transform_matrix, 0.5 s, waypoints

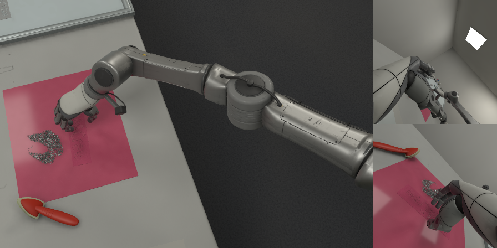R 873 -198 783, 10 -10 -99, 69 72 0, 38, tips 14 24 134, 25 79 136, 7 77 135, -12 78 131. L 525 174 962, 27 -95 16, -95 -29 -10, 104, tips 9 10 133, 25 -112 135, 7 -113 135, -11 -113 131. Camera 363 243 1871, 20 -45 -87, -89 -45 3
right matrix: -0.712 0.694 0.102 0.873 0.688 0.720 -0.095 -0.198 -0.140 0.002 -0.990 0.783; gripper: 0.038; thumb: 0.014 0.024 0.134; index: 0.025 0.079 0.136; middle: 0.007 0.077 0.135; ring: -0.012 0.078 0.131
left matrix: -0.145 -0.951 0.272 0.525 0.124 -0.290 -0.949 0.174 0.982 -0.104 0.160 0.962; gripper: 0.104; thumb: 0.009 0.010 0.133; index: 0.025 -0.112 0.135; middle: 0.007 -0.113 0.135; ring: -0.011 -0.113 0.131

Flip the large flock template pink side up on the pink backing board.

right matrix: -0.713 0.694 0.100 0.872 0.688 0.720 -0.096 -0.199 -0.139 0.001 -0.990 0.794; gripper: 0.039; thumb: 0.014 0.023 0.134; middle: 0.007 0.078 0.135; ring: -0.012 0.079 0.131
left matrix: -0.146 -0.951 0.272 0.524 0.124 -0.290 -0.949 0.174 0.982 -0.105 0.160 0.962
